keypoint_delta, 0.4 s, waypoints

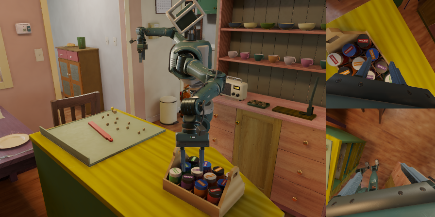R -164 323 1969, 0 100 0, 12 0 99, 110. L 94 495 758, 0 93 -36, -100 0 -1, 49. Base. Camera 624, 0 34 94, 100 1 0

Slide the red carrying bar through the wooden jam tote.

R500500500 L429495550484504526480503492 B500500500
